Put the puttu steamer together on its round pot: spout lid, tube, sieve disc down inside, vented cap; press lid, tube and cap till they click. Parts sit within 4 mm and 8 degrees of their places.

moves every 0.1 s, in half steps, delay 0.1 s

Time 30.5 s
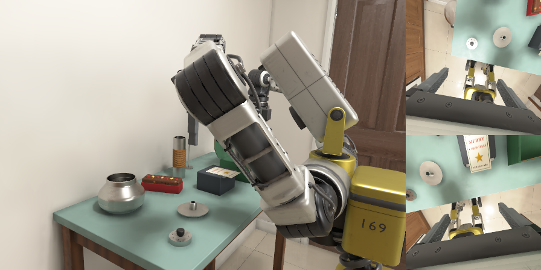C512 R548554487500600499556500583110e608512524 L506537423500600500556500583110e504502353

hold
R500496500 L500496500
R500488500e500488500 L500486500e500486500
R500474500e500472500 L500474500e500472500
R500464500e500462500 L500464500e500462500
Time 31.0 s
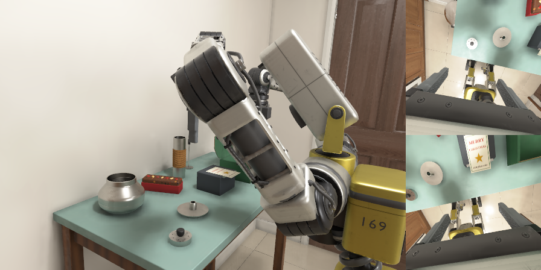C512 R548550487500600499556500583110e608509524 L506534423500600500556500583110e504499354

R500454500e499458498 L500456500e500458500
R500448500e499456498 L500448500e501456502
R500454500e500458500 L500452500e501458502
R500460500e500460500 L500460500e500460500
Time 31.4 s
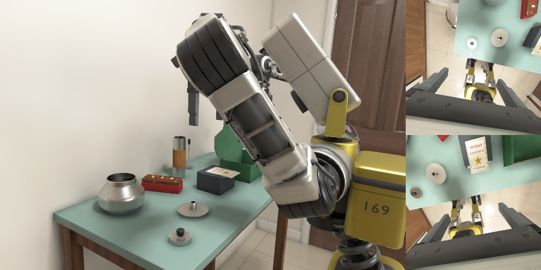C512 R548541487500600499556500583110e608502524 L506524423500600500556500583110e504492354

R500462500e500460500 L500462500e500460500
R500460500e500460500 L500460500e500460500
R500460500e500460500 L500460500e500460500
R500460500e500460500 L500460500e500460500
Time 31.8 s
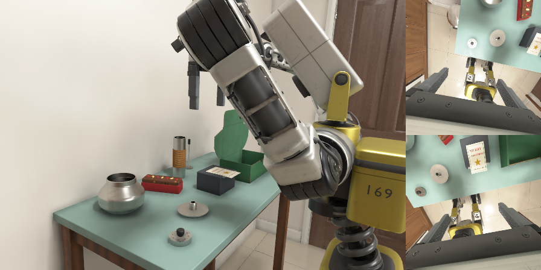C512 R548531487500600499556500583110e608491524 L506514423500600500556500583110e504481354

R500462500e500460500 L500462500e500460500
R500460500e500460500 L500460500e500460500
R500460500e500460500 L500460500e500460500
R500460500e500460500 L500462500e500460500
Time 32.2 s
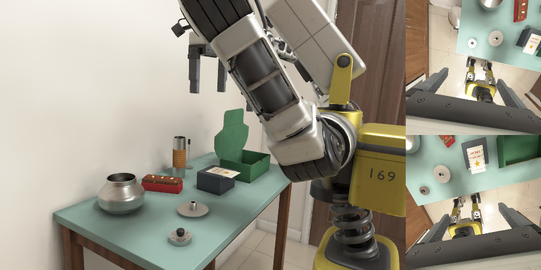C512 R548522487500600499556500583110e608482524 L506505423500600500556500583110e504472354

R500462500e500460500 L500462500e500460500
R500466500e501462502 L500466500e499462498
R500476500e501468504 L500476500e497466497
R500490500e501482502 L500490500
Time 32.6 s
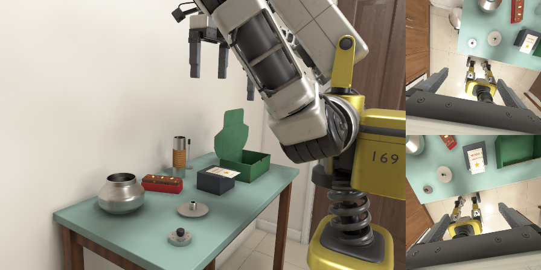C512 R548515487500600499556500583110e608475524 L506499423500600500556500583110e504465354

L500498500
hold
hold
hold
hold
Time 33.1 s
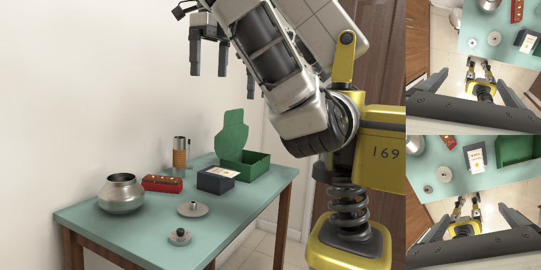C512 R548514487500600499556500583110e609473524 L506498423500600500556500583110e504463353

B499500504
B496500514
B492500526
B489500536
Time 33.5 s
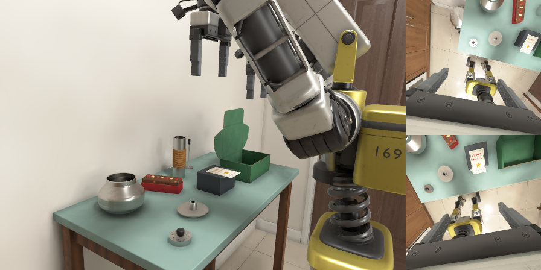C512 R547514485500600499553501585110e607473524 L506498420500600500553500585110e506463352

B486499546
R499500498 L499498498 B483499555
B481499563
R499498498 L501500497 B480499569
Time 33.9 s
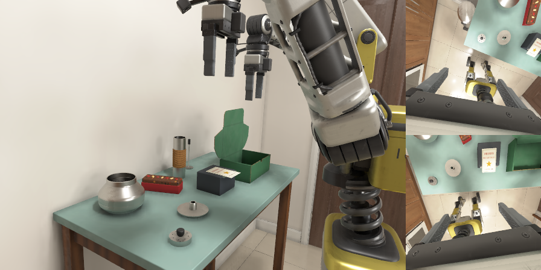C512 R542514472500600499538500593110e593473521 L513498401500600500537500593110e526463333

L501500497 B479498573
B478498575
B477499576
B477499576
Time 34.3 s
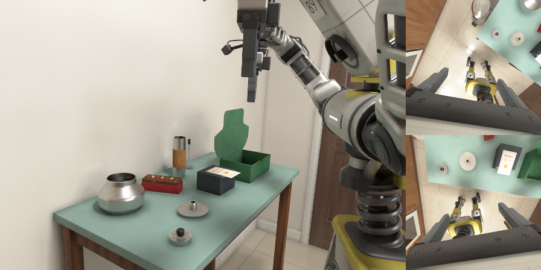C512 R538514457501600500518500598110e580473517 L524498382500600500518500598110e547463319

B478498574
B480498569
B481499563
B483499556
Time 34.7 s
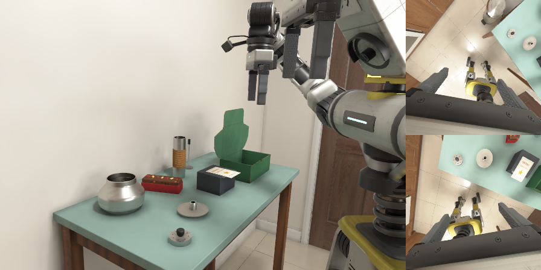C512 R538514438501600500494500600110e563473505 L543498362500600500494500600110e584463306

L500500500 B486499547
B489500538
L497500503 B492500527
B496500516
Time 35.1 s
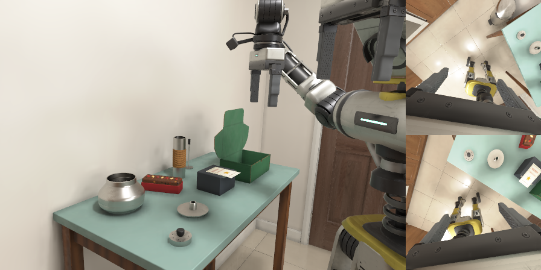C512 R540514430501600500482500598110e557473499 L554498354500600500482500598110e599463303

R501500502 B501500504
B512500492
L496500501 B528500481
B541499473
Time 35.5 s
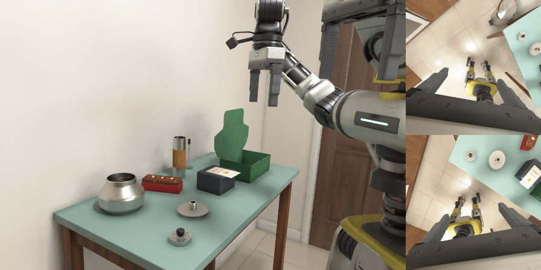C512 R536514430500600500483500599110e553473498 L549497354499600500483500599110e595463303

R492504501 L489504499 B547499470
L496502501 B543499472
B531499479
B515499489
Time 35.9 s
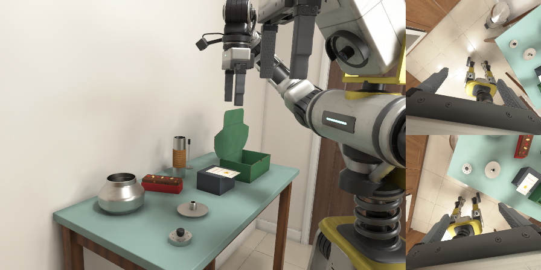C512 R519515434501600500492500600110e543473501 L525498358501600500491500600110e568463303

R506498498
B499500501
R502498499 B500500500
B502500498
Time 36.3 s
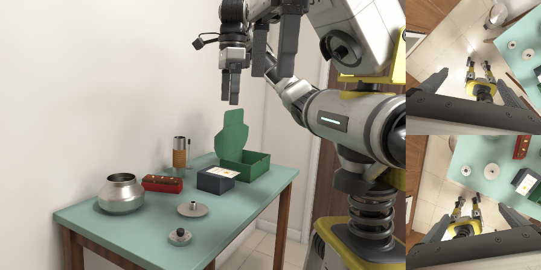C512 R519514434500600500492500600110e542473501 L525498358500600500492500600110e567463303

B504500497
B506500497
B506500496
B506500496
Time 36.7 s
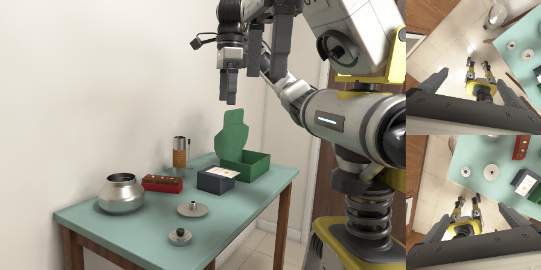C512 R517514435500600500493500600110e541473502 L522498359500600500493500600110e564463303

B507500495
B508500495
B509500495
B509500494
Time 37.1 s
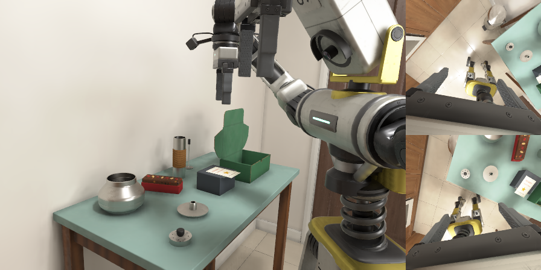C512 R514514436500600500494500600110e540473502 L519498360500600500494500600110e560463303

B509500493
B510500493
B510500494
B510500494
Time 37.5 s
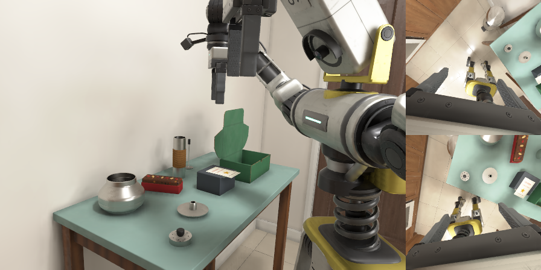C512 R511514437500600500496500600110e538473503 L514498361500600500496500600110e554463304

B510500493
B511500493
B511500493
B510500493
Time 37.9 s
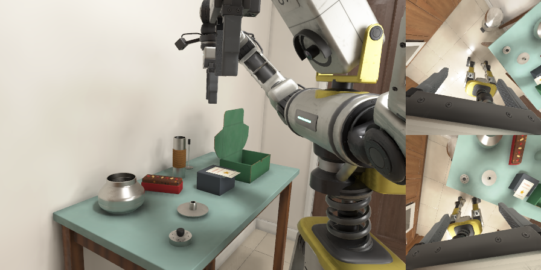C512 R507514439500600500498500600110e535473504 L508498362500600500498500600110e547463304

B510500493
B510500493
B510500494
B510500494
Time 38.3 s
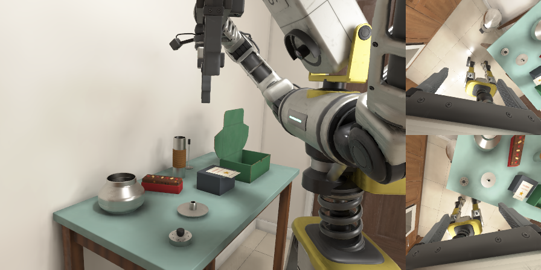C512 R503514441500600500501500600110e532473505 L502498364500600500501500600110e539463305

B509500494
B508500494
B507500495
B507500495
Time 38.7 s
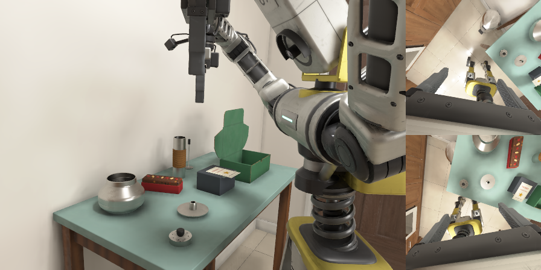C512 R500514442500600500503500600110e530473506 L498498365500600500502500600110e534463306

B507500496
B506500496
B505500497
B504500498
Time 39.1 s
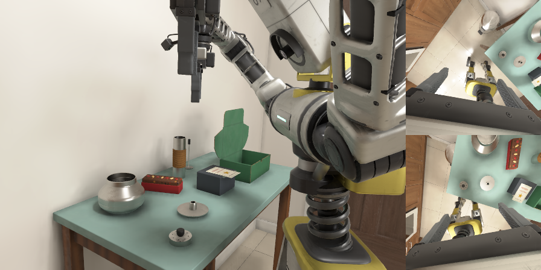C512 R498514443501600500504500600110e529473506 L495498366500600500504500600110e530463306

B503500498
hold
B501500499
hold
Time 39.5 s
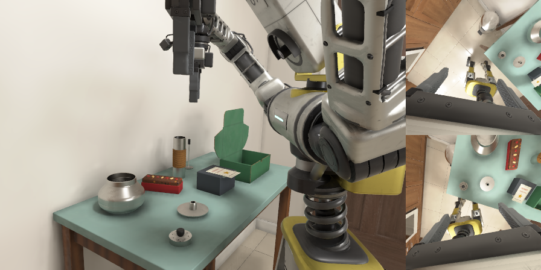C512 R497514443500600500504500600110e528473507 L494498367500600500504500600110e528463307

hold
hold
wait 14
R500520506500500500460
R501542515500500500460
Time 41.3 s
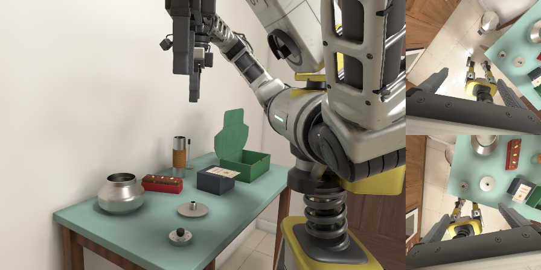C512 R497516444500600500504500600095e528474507 L494498367500600500504500600110e528463307

R501560523500500500460
R501572527500500500480e506534530
R501582529e508538531
R502590531e507544533
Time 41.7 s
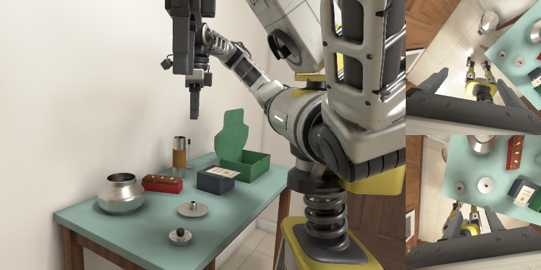C512 R497532449501600500504500600050e529482514 L494498367500600500504500600110e528463307

R501592534e506548532
R501592534e508548529
R500592532e507548527
R502592531e508548525
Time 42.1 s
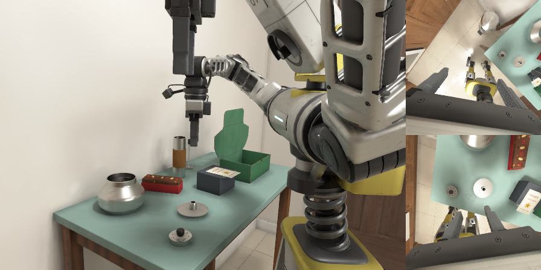C512 R497552457501600500504500600050e531492520 L494498367500600500504500600110e528463307

R502592531e510546522
R500592532e511544520
R500592532e511552520
R501590529e511558520
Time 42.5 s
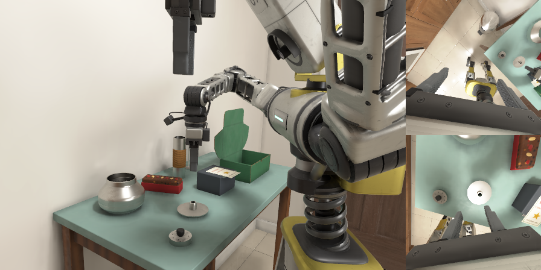C512 R498571463501600500504500600050e532500524 L494498367500600500504500600110e528463307

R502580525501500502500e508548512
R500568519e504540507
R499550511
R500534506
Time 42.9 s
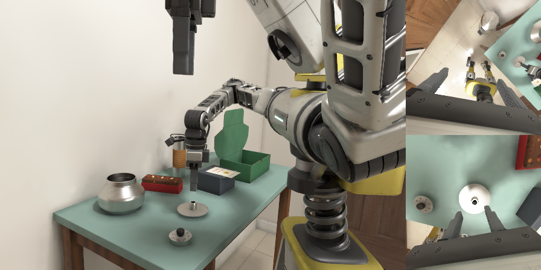C512 R498589468500600500504500600050e534512527 L494498367500600500504500600110e528463307

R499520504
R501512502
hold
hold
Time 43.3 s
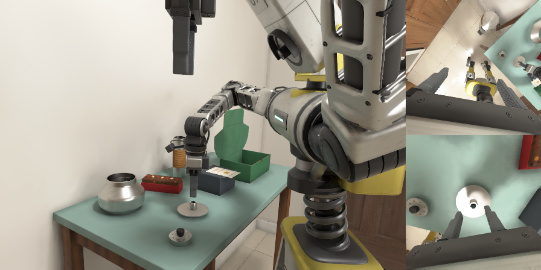C512 R498592469500600500504500600050e534513527 L494498367500600500504500600110e528463307

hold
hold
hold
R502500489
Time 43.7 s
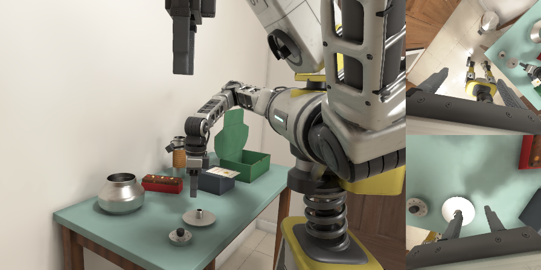C512 R498592469500600500504500600050e534513527 L494498367500600500504500600110e528463307

R506500475
R509500470
R509504471
R507528483
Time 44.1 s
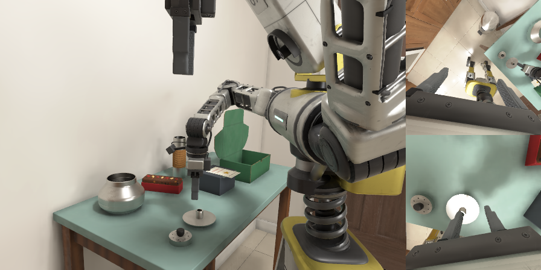C512 R500592463500600500504500600050e528513524 L494498367500600500504500600110e528463307

R503550495
R500554500e491534499
R500544500e494530500
R503534503
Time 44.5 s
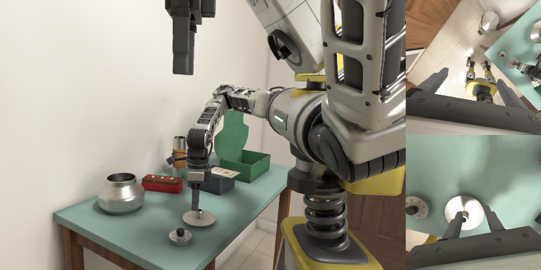C512 R500600462499600500504500600049e526517523 L494498367500600500504500600110e528463307

R503540503501500497460
R505540503503500497460
R506540517509502497467
hold
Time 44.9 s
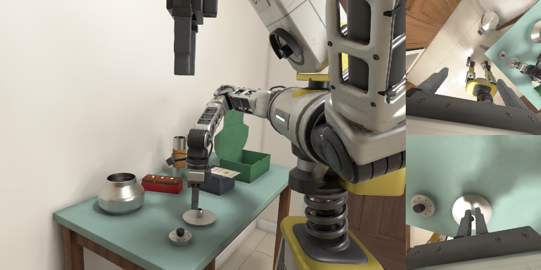C512 R499600459498600496503504600000e526518523 L494498365500600501504499600110e528463306

hold
hold
hold
hold
R503514516
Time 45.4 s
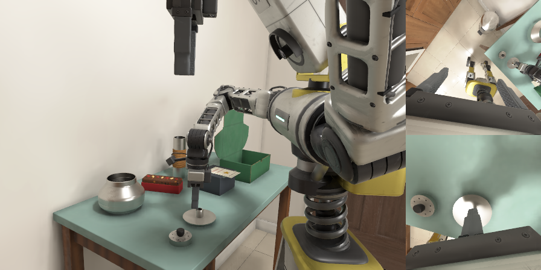C512 R499600459498600496503504600000e526518523 L494498366500600500504500600110e528463307

R502490506
R500470494
R507458489504500501540
R513466489503500501540
